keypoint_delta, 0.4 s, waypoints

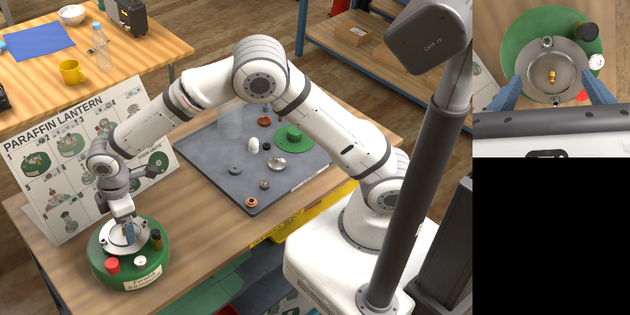R -265 935 744, 1 100 0, 48 -1 -87, 86. Base. Camera 1074, 0 69 72, 100 0 0

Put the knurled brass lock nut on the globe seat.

R560481553500499495500499505 B500500500
